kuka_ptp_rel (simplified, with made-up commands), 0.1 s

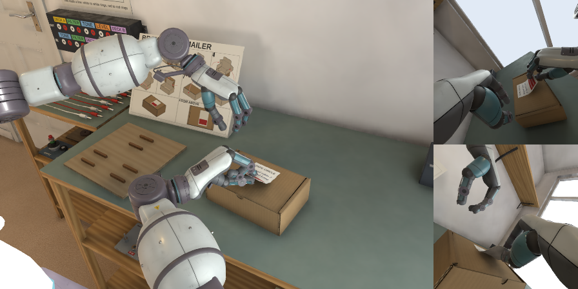R joints 34 29 -60 108 -59 -97 83, 643 -172 119, 63 -51 -58, 50 -31 81, 0, tips 20 49 153, 25 65 154, 9 55 83. L joints 67 24 -56 80 86 -62 -44, 749 -50 168, 4 -18 -98, -15 97 -18, 20, tips 22 -37 153, 30 -78 155, 6 -78 155. Torso joints 545. Base. Camera 56 -500 710, 66 47 -59, 54 -84 -6

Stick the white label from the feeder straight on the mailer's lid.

R: PTP_REL {A1 -0.26, A2 -0.10, A3 -0.09, A4 -0.33, A5 -0.25, A6 0.07, A7 0.36}
L: GRIP(20.2)
